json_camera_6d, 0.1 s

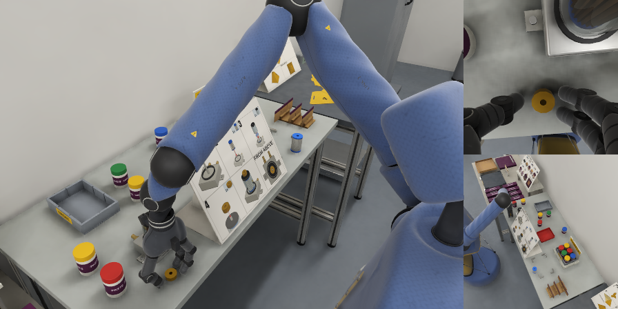R -159 302 883, -1 83 56, 68 -41 61, 43, tips 0 -34 176, 15 33 178, -15 32 178. Base. Camera 774, 1 -83 -56
{"arm": {"position": [-0.159, 0.302, 0.883], "rotation": [-0.734, -0.385, 0.559, 0.679, -0.408, 0.610], "gripper": 0.043, "thumb": [0.000, -0.034, 0.176], "index": [0.015, 0.033, 0.178], "middle": [-0.015, 0.032, 0.178]}, "base": [0.000, 0.000, 0.000]}

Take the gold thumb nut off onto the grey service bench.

{"arm": {"position": [-0.161, 0.272, 0.867], "rotation": [-0.740, -0.388, 0.550, 0.673, -0.411, 0.615], "gripper": 0.079, "thumb": [0.000, -0.051, 0.176], "index": [0.015, 0.050, 0.178], "middle": [-0.015, 0.049, 0.178]}, "base": [0.000, 0.000, 0.000]}
